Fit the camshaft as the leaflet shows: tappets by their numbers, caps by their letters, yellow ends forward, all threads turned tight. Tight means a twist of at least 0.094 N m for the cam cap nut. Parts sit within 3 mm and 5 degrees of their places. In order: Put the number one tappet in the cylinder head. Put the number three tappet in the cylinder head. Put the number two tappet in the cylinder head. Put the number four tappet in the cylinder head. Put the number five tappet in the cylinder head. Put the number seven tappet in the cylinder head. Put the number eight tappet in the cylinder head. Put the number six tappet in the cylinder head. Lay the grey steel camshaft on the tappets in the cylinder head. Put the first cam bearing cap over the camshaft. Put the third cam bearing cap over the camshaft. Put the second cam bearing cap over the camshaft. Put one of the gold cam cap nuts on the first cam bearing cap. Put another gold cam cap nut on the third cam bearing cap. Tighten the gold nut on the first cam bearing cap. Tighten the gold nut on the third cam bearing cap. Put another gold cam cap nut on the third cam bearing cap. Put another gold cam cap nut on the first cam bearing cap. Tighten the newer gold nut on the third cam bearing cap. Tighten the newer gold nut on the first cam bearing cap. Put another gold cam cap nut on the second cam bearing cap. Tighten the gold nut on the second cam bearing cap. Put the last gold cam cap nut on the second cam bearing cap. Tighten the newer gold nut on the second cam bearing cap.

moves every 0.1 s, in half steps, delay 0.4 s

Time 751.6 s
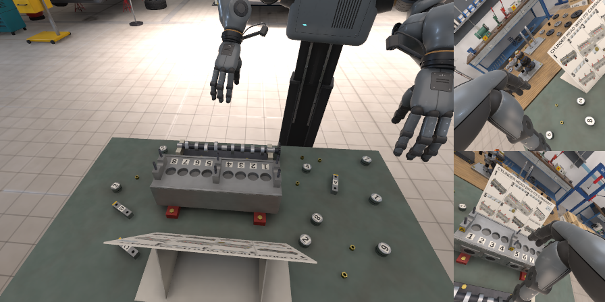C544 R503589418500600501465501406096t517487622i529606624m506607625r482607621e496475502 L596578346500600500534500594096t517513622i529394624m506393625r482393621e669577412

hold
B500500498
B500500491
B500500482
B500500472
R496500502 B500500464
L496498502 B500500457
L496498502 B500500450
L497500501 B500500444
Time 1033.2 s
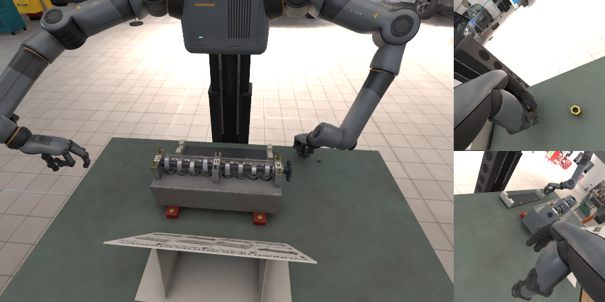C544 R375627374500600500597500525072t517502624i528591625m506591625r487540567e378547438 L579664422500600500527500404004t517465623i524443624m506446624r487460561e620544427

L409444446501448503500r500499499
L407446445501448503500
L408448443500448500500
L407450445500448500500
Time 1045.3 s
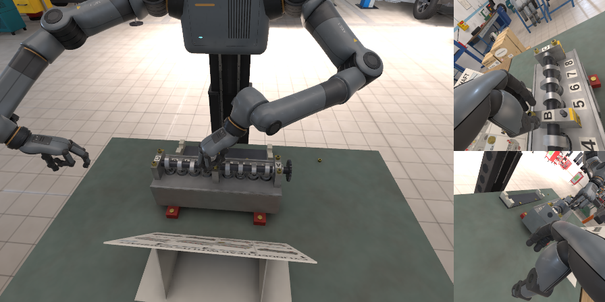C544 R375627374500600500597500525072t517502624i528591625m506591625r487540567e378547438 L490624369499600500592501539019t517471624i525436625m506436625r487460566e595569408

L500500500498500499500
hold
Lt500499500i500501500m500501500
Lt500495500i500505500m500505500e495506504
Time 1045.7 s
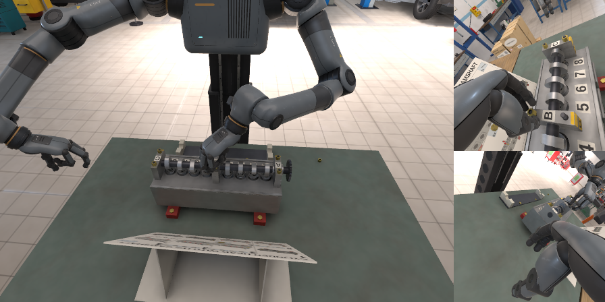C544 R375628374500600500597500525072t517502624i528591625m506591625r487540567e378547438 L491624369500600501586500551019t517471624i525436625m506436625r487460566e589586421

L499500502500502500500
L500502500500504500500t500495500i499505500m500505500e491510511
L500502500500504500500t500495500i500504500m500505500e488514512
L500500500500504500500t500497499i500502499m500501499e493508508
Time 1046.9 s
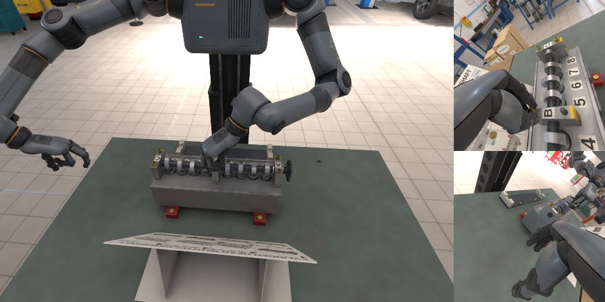C544 R375627374500600500597500525072t517502624i528591625m506591625r487540567e378547438 L491624369500600500593500536006t517465623i524442624m506442624r487460564e587588423

L499500497500608500500m500504498r500499497
L501500498500608500500i500506498m500504498
L499500497498608499500r500499498
L498500499498608499500
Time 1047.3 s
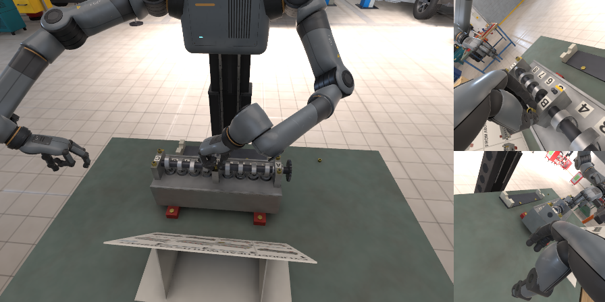C544 R375628374500600500597500525072t517502624i528591625m506591625r487540567e378547438 L491625368500600500593500462005t517464623i524442625m506443624r487459560e581582410

L498500499501608498500e422440451
L498500499499608497500r500499499e429422451
L498500499498606499500e436412455
L500500500498606499500e440418467
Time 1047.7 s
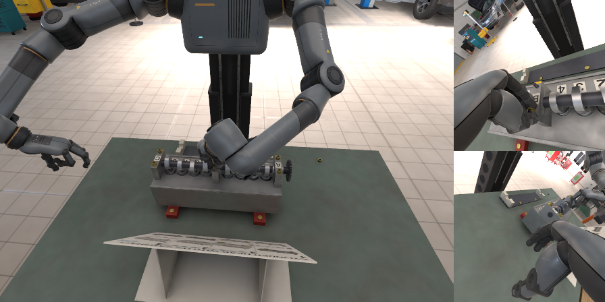C544 R375628374500600500597500525072t517502624i528591625m506591625r487540567e378547438 L491625368499600500535500406004t517463623i524443625m506443624r487458557e566573396

L501500498498608499500e448424478
L501500498501608498500e454436487
L501500498501606498500
L503500499500606500500
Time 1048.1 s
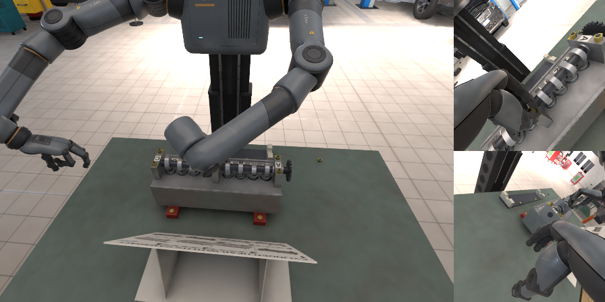C544 R375628374500600500597500525072t517502624i528591625m506591625r487540567e378547438 L490624368499600500456500410004t517463623i524443624m506443624r486457556e550557386

L503500499500606500500
L503500499500606500500
L503500499500606500500
L503500499500606500500t502488497
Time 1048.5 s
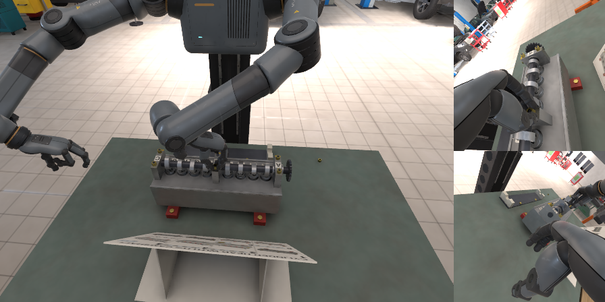C544 R375628374500600500597500525072t517502624i528591625m506591625r487540567e378547438 L490625368500600500402500481004t516464623i524443624m506443624r486457556e540541382

L503500499500606500500
L503500499500606500500
L503500499500606500500
L503500499502606501500
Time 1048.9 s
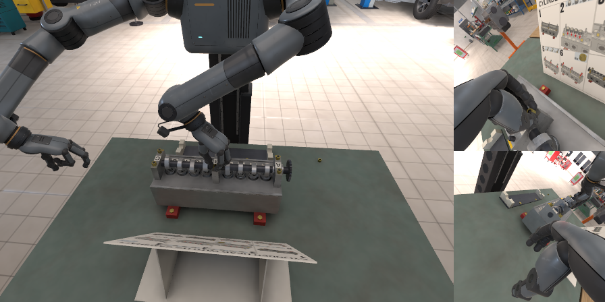C544 R375628374500600500597500525072t517502624i528591625m506591625r487540567e378547438 L490625368500600500413500550004t516465623i524444624m506444624r486457556e542533381

L504500500502604501500t501489497i500503499m500502500
L504500500500574500500
L503500499500532500500t500490497
Lt499492497m500502499
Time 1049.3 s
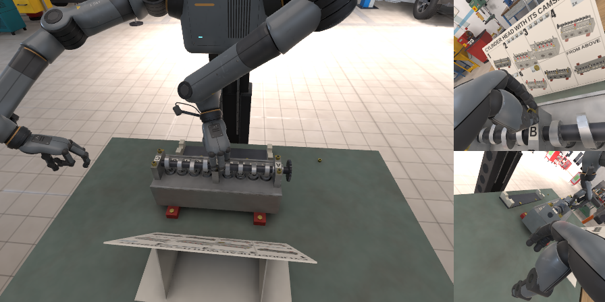C544 R375628374500600500597500525072t517502624i528591625m506591625r487540567e378547438 L490624369500600500477500597004t517465624i524444624m506444623r486457556e549521380

Lt499493498
Lt499494498i500504499
L504500498502496501500t500497499i500502499m500501499
L504500498502494501500t501500500i500499500m500499500
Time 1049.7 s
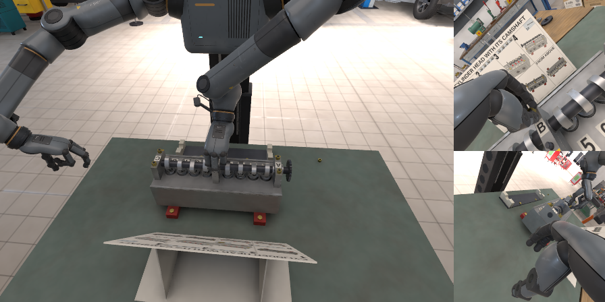C544 R375628374500600500597500525072t517502624i528591625m506591625r487540567e378547438 L490624369501600499521500598004t518464624i524442625m506443624r486457556e556513381

L502500497499492502500t500501500i500499500
L501498498499488502500t500501500i500498500m500498500
L501498498502458501500t499501500i500498500m500497500
L498498499502420501500t500503500i500496500m500496501
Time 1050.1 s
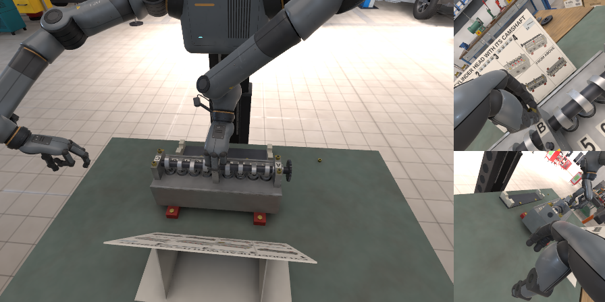C544 R375628374500600500597500525072t517502624i528591625m506591625r487540567e378547438 L490624369501600500520500598005t518465624i524442625m506443624r486457556e557513381

L496496500499398502500t499505499i500495500m500494500r500502504
L496496500498392499500i500497500r500501505
L498498499500390500500t499503499r500501505
L500500500500392500500t499500500r500501506
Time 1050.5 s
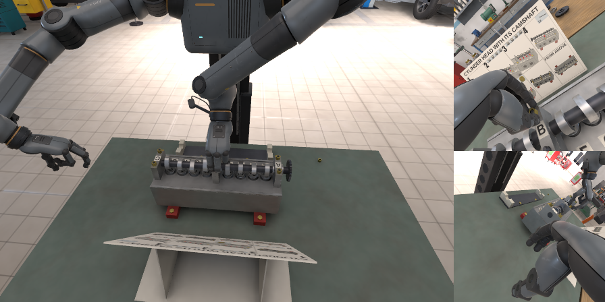C544 R375627374500600500597500525072t517502624i528591625m506591625r487540567e378547438 L490624368500600500497500600011t518467624i525439625m506441624r486457556e555515381

L501500498500392500500r500501505
L501500498500392500500
L501502498498394499500r500500502
L502502501498394499500e493540508
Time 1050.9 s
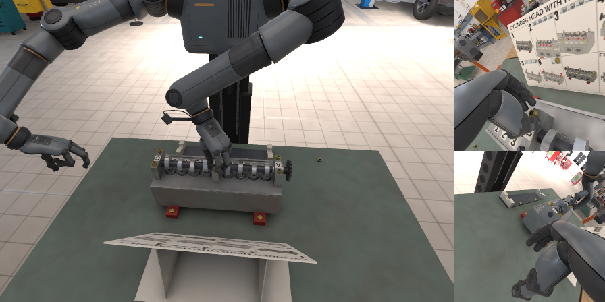C544 R375628374500600500597500525072t517502624i528591625m506591625r487540567e378547438 L490623368500600500425500566020t517472623i525436625m506435624r487459562e546527380

L502500501499394502500e502524504
L504500498499394502500
L504500498499394502500
L503500499499394502500
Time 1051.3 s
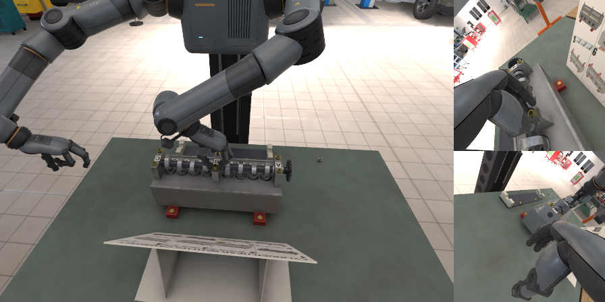C544 R375628374500600500597500525072t517502624i528591625m506591625r487540567e378547438 L490624368501600500401501489019t517471623i525436625m506435624r487460566e540538382

L503500499500392500500
L504502500500392500500
L502502504500394500500
L502500504497394501500
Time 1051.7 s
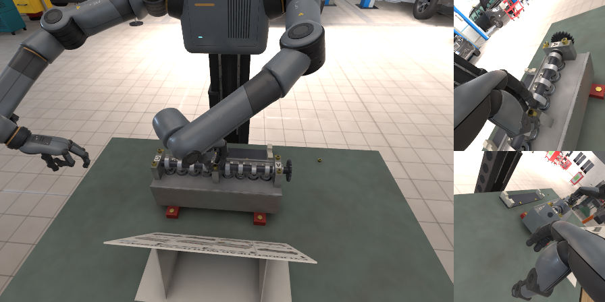C544 R375628374500600500597500525072t517502624i528591625m506591625r487540567e378547438 L490623368500600500440500420019t517471623i525436625m506435624r487460567e544545383

L502500501497392501500
L501500503499392502500e603518533
L500500504499392502500
L501500503497394501500
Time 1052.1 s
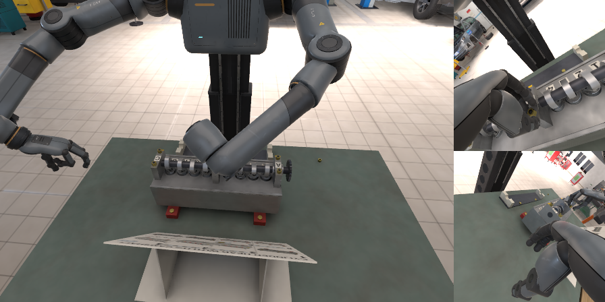C544 R375628374500600500597500525072t517502624i528591625m506591625r487540567e378547438 L491624368501600500528500404019t517471623i525436625m506435624r487460567e564552385

L499500502497400501500
L498502503499410502500
L498502503499422502500
L498500503499450502500
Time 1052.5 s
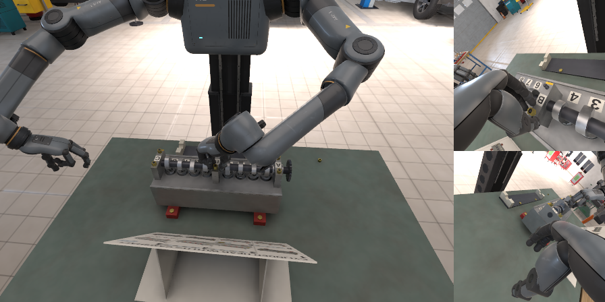C544 R375627374500600500597500525072t517502624i528591625m506591625r487540567e378547438 L491624368501600500590499456019t517471623i525436625m506435624r487460567e585554392

L498498503499474502500
L499500502500482500500
L500500500500484500500
L500500500500486500500
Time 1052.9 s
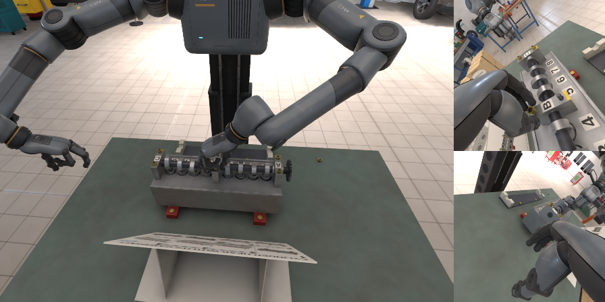C544 R375627374500600500597500525072t517502624i528591625m506591625r487540567e378547438 L491624368501600500600499508019t517471623i525436625m506435624r487460567e592549394

L502500501500486500500e502504504
L490500508500488500500e507536516
L483500513499490502500e507602546
L497500501500484500500e510638578
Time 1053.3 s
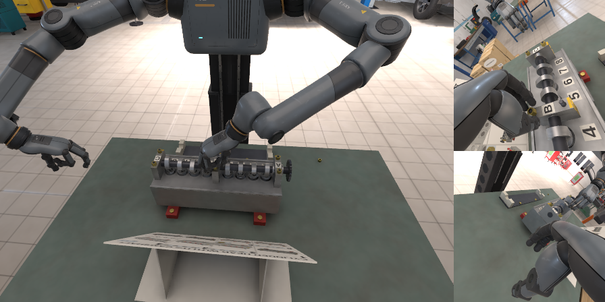C544 R375628374500600500597500525072t517502624i528591625m506591625r487540567e378547438 L491624368500600500598500522019t517471623i525436625m506435624r487460567e593545394

L512500491498480499500e502614575
L510500494498482499500e493580559
L501500498498484499500e484570551
L497498498500484500500e476568553
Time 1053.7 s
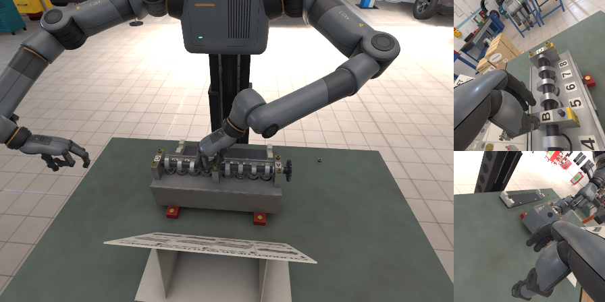C544 R375628374500600500597500525072t517502624i528591625m506591625r487540567e378547438 L489624370499600500595500531019t517471623i525436625m506435624r487460567e594556399

L498500499500488500500e480550542
hold
L502500501
hold
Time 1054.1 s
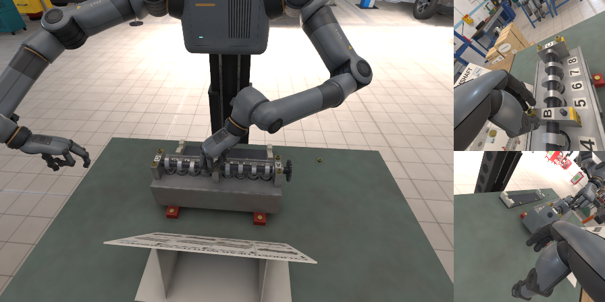C544 R375628374500600500597500525072t517502624i528591625m506591625r487540567e378547438 L491624368500600500589500545019t517471623i525436625m506435624r487460567e592580416

Li500501500
Lt500495500i499506500m500504500
Le493510508
L500500500500502500500t500495500i499506500m500504500e490514513
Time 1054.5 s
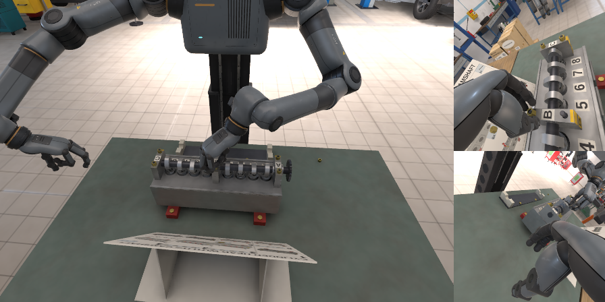C544 R375628374500600500597500525072t517502624i528591625m506591625r487540567e378547438 L491625368500600500588500547019t517471623i525436625m506435624r487460567e591583418

L500500500500504500500t500496500m500504500e491514511
L501500498500506500500t500496500i500502499m500504500e494508506
L500500500500506500500t500498499i500503499m500500499
L500500500500510500500t500495498i500505498m500500499r500500498
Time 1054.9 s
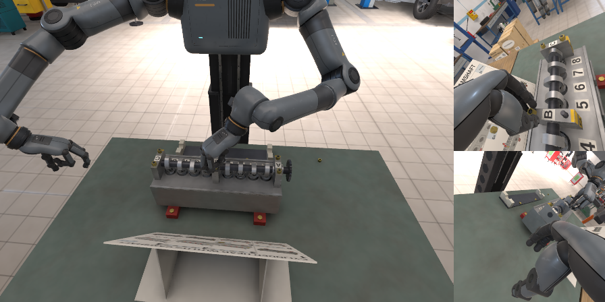C544 R375628374500600500597500525072t517502624i528591625m506591625r487540567e378547438 L491625368500600500588500547011t517467624i525441625m506439624r487460567e590584419

L501500498500518500500t501492497i500506498m500501499r500500497
L503500499500544500500t501494498i500504499m500501500
L503500499500580500500t501494498m500501500r500500497
L501500498500600500500t500493498i500505499m500502499r500500497
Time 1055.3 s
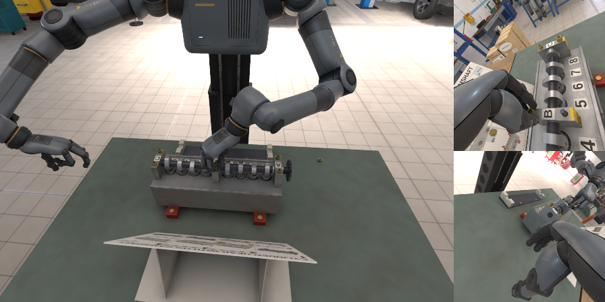C544 R375627374500600500597500525072t517502624i528591625m506591625r487540567e378547438 L491625368500600500590500543008t517466624i524442625m506441624r487460567e589585420

L502500497500606500500t500493498m500503499
L501500498500608500500t500492498i499506498m500504499r500500497
L499500497500608500500t500491497i499507497m500504498
L499500497501608498500r500499497
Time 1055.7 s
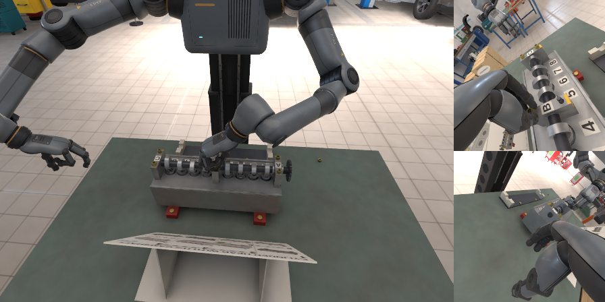C544 R375627374500600500597500525072t517502624i528591625m506591625r487540567e378547438 L491625369501600500600499500006t517464623i524443625m506441624r487460563e588582415

L499500497501608498500
L499498497501608498500i500506498r500499498
L499498497501608498500r500499499
L498498499500608500500e426432456
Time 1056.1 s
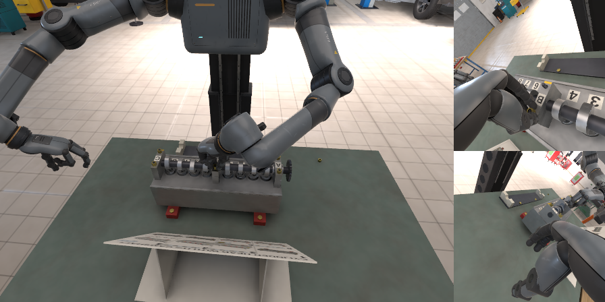C544 R375627374500600500597500525072t517502624i528591625m506591625r487540567e378547438 L491625368500600499569500428005t517464623i524444624m506442623r487460559e575576402

L498498499498608499500e435412457
L500498500498608499500e437412465
L500498500499608497500e443422478
L500498500499606497500
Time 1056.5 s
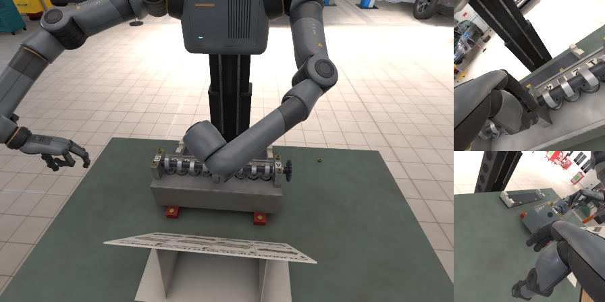C544 R375628374500600500597500525072t517502624i528591625m506591625r487540567e378547438 L491625368499600500484500401005t517464623i524443624m506442623r487458557e554563388

L500498500501606498500
L502498501500606500500
L502498501500606500500
L502498501501606498500
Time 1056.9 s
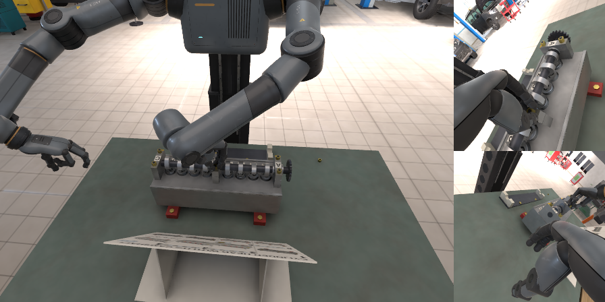C544 R375628374500600500597500525072t517502624i528591625m506591625r487540567e378547438 L490625368500600500417500444005t517464623i524444624m506442623r487458557e542546383

L502500501501606498500
L502500501500606500500
L503498502500606500500
L503500502500606500500i500504499r500499499
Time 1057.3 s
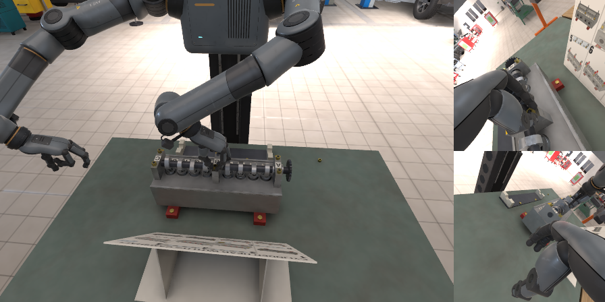C544 R375628374500600500597500525072t517502624i528591625m506591625r487540567e378547438 L490625368500600500401500512005t516465623i524445624m506442623r487458557e541539382

L503500502502606501500
L503500502503606499500
L504500500502604501500
L506500501502578501500
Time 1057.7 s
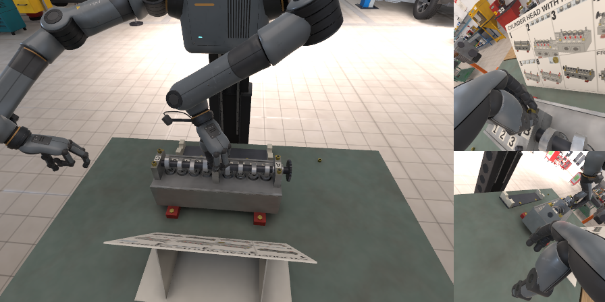C544 R375628374500600500597500525072t517502624i528591625m506591625r487540567e378547438 L489625368500600500441500581005t517465623i524445624m506442623r487458557e545528380

L504500500500534500500
L503500499500506500500
hold
hold
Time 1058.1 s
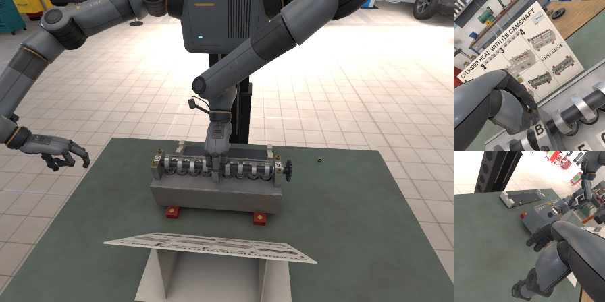C544 R375628374500600500597500525072t517502624i528591625m506591625r487540567e378547438 L490625369500600500521500598005t517464623i524443625m506442623r486457556e557514381

Lt500496499i500503499m500501500
L503500499502496501500t500501500i500499500m500499500
L503498499502492501500
L503498499502488501500t500502500i500498500m500498500
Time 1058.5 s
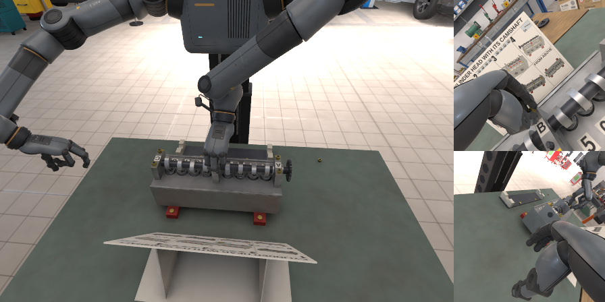C544 R375628374500600500597500525072t517502624i528591625m506591625r487540567e378547438 L490625369500600499525501597005t517464623i524443625m506442623r486457556e558513381

L501498498500462500500t500502500i500498500m500498500
L499498497500422500500t500503500i500497500m500497500
L498496496500398500500t500503500m500498500
L497496498498392499500
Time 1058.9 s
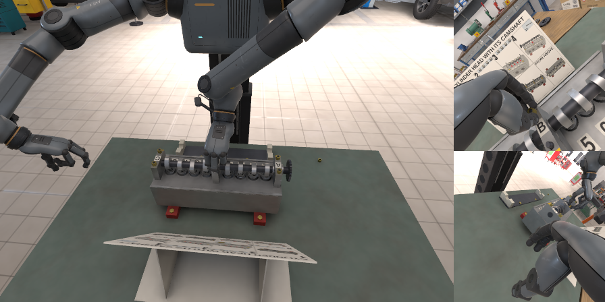C544 R375628374500600500597500525072t517502624i528591625m506591625r487540567e378547438 L490624369500600500522500598008t517466623i525441625m506441623r486457556e558513381

L498498499498390499500i500498500r500500501
L500500500500392500500
L501500498499392502500i500497499m500499500r500501505
L501500498499392502500t500501500i500498499m500498501r500503507
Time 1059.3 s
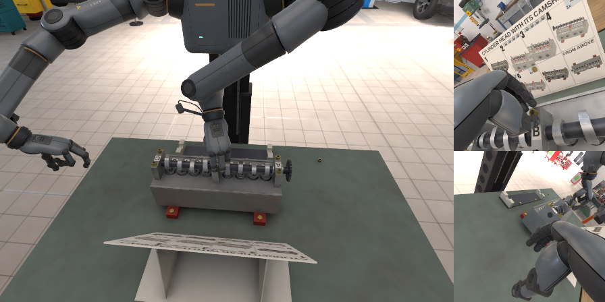C544 R375627374500600500597500525072t517502624i528591625m506591625r487540567e378547438 L490624368500600500463500593014t517469623i525438625m506438623r486457556e551520380

L501500498500394500500i500499500r500502507
L503502499500394500500r500501505e483532506
L503502499498394499500r500500503
L501500498498394499500
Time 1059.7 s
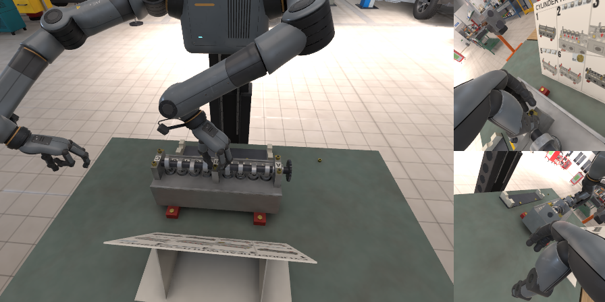C544 R375628374500600500597500525072t517502624i528591625m506591625r487540567e378547438 L490623368499600500403500525017t517470623i525435624m506437624r487459561e542536381

L503500499499394502500m500499500r500500501
L505500499499394502500
L505500499499392502500
L504500500500392500500
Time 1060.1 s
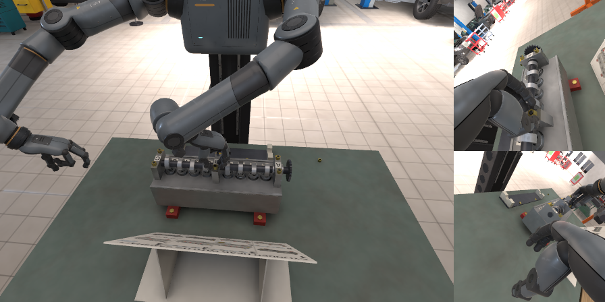C544 R375628374500600500597500525072t517502624i528591625m506591625r487540567e378547438 L490624368501600500416500446018t517470623i525435625m506436624r487460566e541544383

L501500503500394500500
L501500503499394502500
L503500502497392501500
L503500502499392502500
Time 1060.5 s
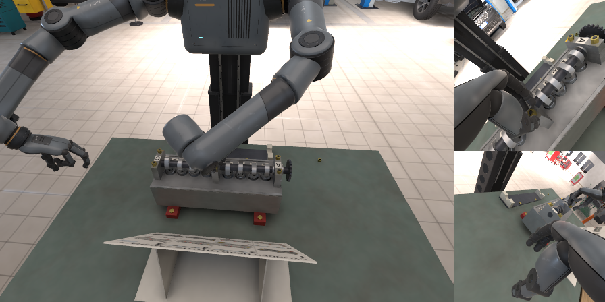C544 R375628374500600500597500525072t517502624i528591625m506591625r487540567e378547438 L491624368500600500472500404018t517470623i525435625m506435624r487460566e549549383

L501500503499392502500
L500502504499392502500e592504541
L498502503497398501500
L498500503497408501500
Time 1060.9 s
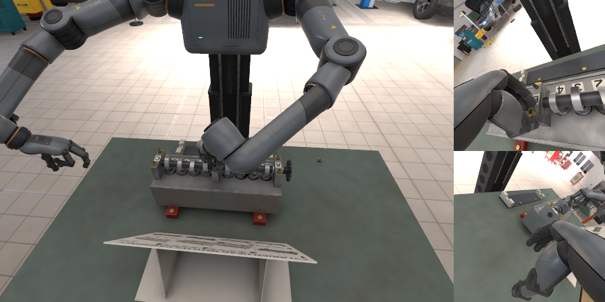C544 R375628374500600500597500525072t517502624i528591625m506591625r487540567e378547438 L491624368501600500552499414018t517470623i525435625m506435624r487460566e568554386

L498500503499420502500
L499502502499446502500
L499500502499472502500
L499500502500482500500
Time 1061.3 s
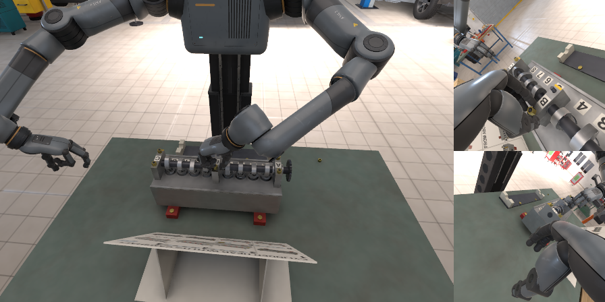C544 R375627374500600500597500525072t517502624i528591625m506591625r487540567e378547438 L491624368501600500599499485018t517470623i525435625m506435624r487460566e590552395

L500500500500484500500
L500500500500484500500e503500502
L501500503500484500500
L499500502500484500500e507512509
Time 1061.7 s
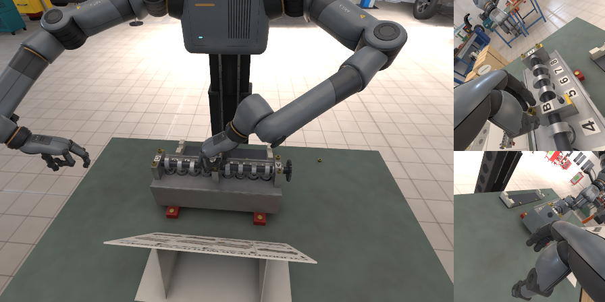C544 R375628374500600500597500525072t517502624i528591625m506591625r487540567e378547438 L491624368500600500599500513018t517470623i525435625m506435624r487460566e593549395

L497500501500484500500e507530516
L485500510499488502500e504580537
L490498506499486502500e498634573
L507500497500480500500e493630586
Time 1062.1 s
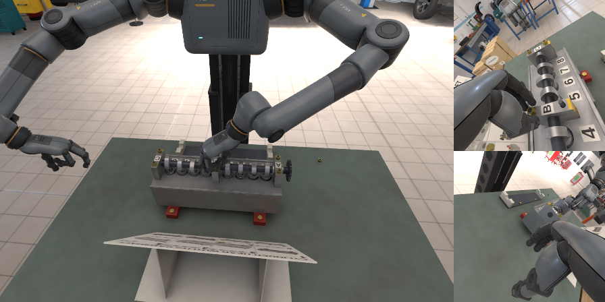C544 R375628374500600500597500525072t517502624i528591625m506591625r487540567e378547438 L491624368500600500597500525018t517470623i525435625m506435624r487460566e594548395

L513502494499478497500e485594572
L507500497499486497500e484554542
hold
hold
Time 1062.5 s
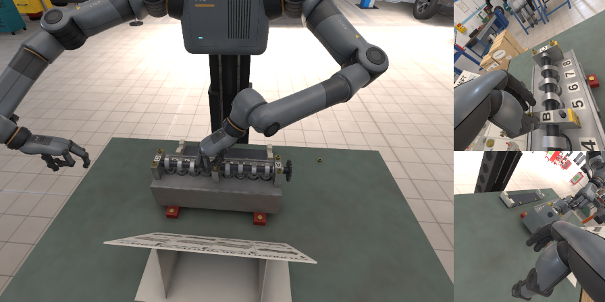C544 R375628374500600500597500525072t517502624i528591625m506591625r487540567e378547438 L490624369499600500593501536019t517471623i525435625m506435624r487460566e595565404

hold
L500500500t500501500i500502499
L499500502t500497500i499506499m500504500e497506505
L499500502499502502500e494512510
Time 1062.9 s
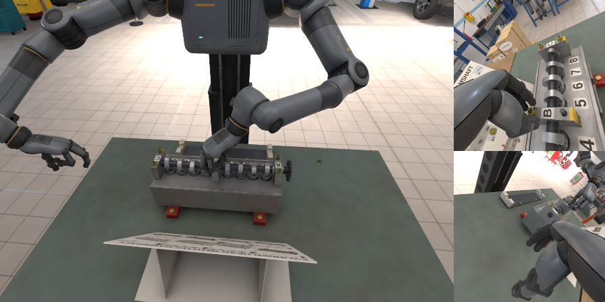C544 R375628374500600500597500525072t517502624i528591625m506591625r487540567e378547438 L491625368500600500590500544019t517471623i525435625m506435624r487460566e593578415

Li500504500m500504500e494514510
L498502499500504500500t500497500i500504500m500505500e493512508
L498500499500506500500e493506503
L500500500500508500500t500497500i500499500m500504500
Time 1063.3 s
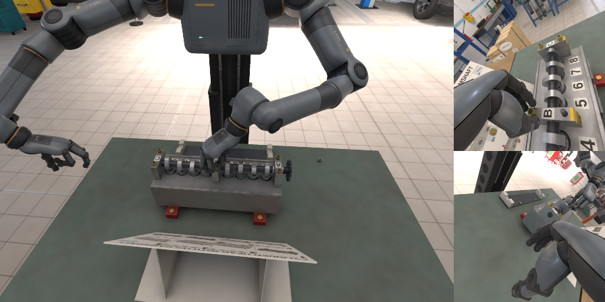C544 R375627374500600500597500525072t517502624i528591625m506591625r487540567e378547438 L491625368500600500590500544013t517469623i525440624m506438624r487460566e592580416

L502500501500514500500t500498500i500500499m500500499
L502500501500526500500t500495499i500502499m500501499r500500498
L500500500500556500500t500497499r500500497
L500500500500588500500t500496499i500503500m500503499
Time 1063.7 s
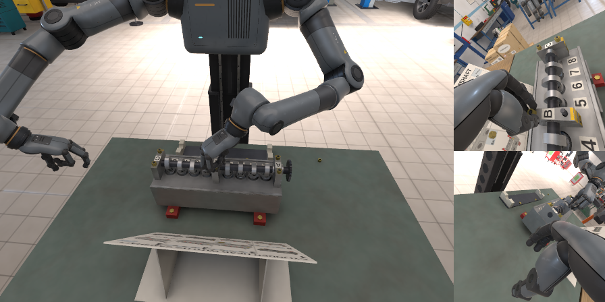C544 R375628374500600500597500525072t517502624i528591625m506591625r487540567e378547438 L491625368500600500592500540008t517467623i524442625m506443625r487460566e591581417

L501500498500604500500t500496499i500503500r500500497
L501500498500608500500t500494498i500504499m500504499r500500497
L501500498500608500500t500493498i500505498
L503500499500606500500t499494498i499508497m500502499r500500497
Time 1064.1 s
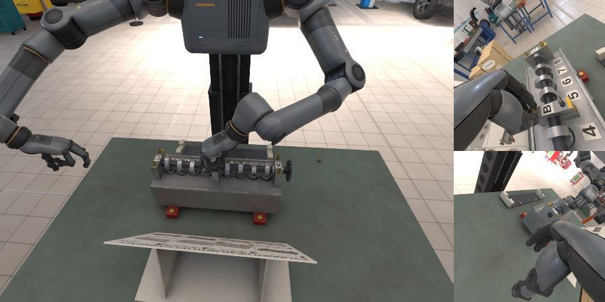C544 R375627374500600500597500525072t517502624i528591625m506591625r487540567e378547438 L491625368500600500600500509007t517465623i524442624m506442624r487459564e590579414

L505500503501606498500t500493497i499509497
L510500506499608497500t500492498i499511497m500501500r500499497
R508494502 L519500504499608497500t501492498m500501500
L526500504498608496500m500501499r500499498
